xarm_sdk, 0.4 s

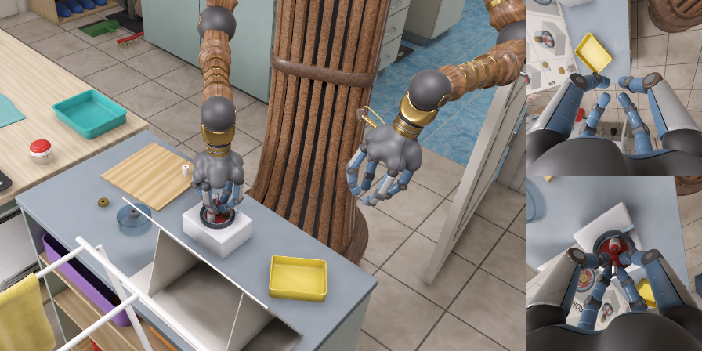R 650 -113 121, -1 0 -100, 15 99 0, 16, tips 0 -23 178, 24 1 179, 0 13 176, -9 0 178. L 631 246 265, 9 -25 -96, -97 -23 -3, 29, tips 0 24 179, 24 0 179, 0 -24 179, -24 0 179. Camera 1584 241 1069, -74 -19 -64, -29 95 5
right.set_servo_cartesian([649.6, -112.7, 120.7, -179.8, -0.3, 171.2])
right.set_gripper_position(70)
right.move_thumb(0.0, -22.8, 178.0)
right.move_index(24.1, 1.3, 178.6)
right.move_middle(0.0, 13.0, 175.9)
right.move_ring(-9.2, 0.5, 178.3)
left.set_servo_cartesian([631.2, 245.8, 265.3, -178.3, -15.3, -77.0])
left.set_gripper_position(125)
left.move_thumb(0.0, 24.2, 179.1)
left.move_index(24.0, 0.0, 178.7)
left.move_middle(0.0, -24.0, 178.7)
left.move_ring(-24.0, 0.0, 178.7)

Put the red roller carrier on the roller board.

right.set_servo_cartesian([649.6, -112.5, 160.3, -179.8, -0.3, 171.1])
right.set_gripper_position(6)
right.move_thumb(0.0, -16.5, 175.5)
right.move_index(12.3, -0.7, 172.8)
right.move_middle(-0.3, 7.4, 172.9)
right.move_ring(0.9, -0.3, 172.4)
left.set_servo_cartesian([631.9, 197.1, 260.2, -176.8, -12.9, -85.0])
left.set_gripper_position(126)
left.move_thumb(0.0, 24.0, 179.0)
left.move_index(24.5, 0.0, 179.1)
left.move_middle(0.0, -24.5, 179.1)
left.move_ring(-24.4, 0.0, 179.1)
